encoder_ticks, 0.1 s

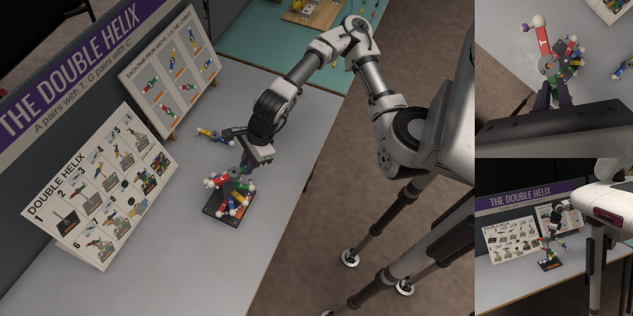R joints 53 104 -77 132 -78 77 28, 600 142 996, 15 21 -96, 81 -59 0, 15. Torso joints 624. Base. Camera 386 610 1803, 26 -50 -83, -89 -45 0
2650,3229,1175,3553,1162,2919,2363,15,624,0,0,2048

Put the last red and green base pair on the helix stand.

2659,3219,1169,3548,1154,2914,2347,0,624,0,0,2048
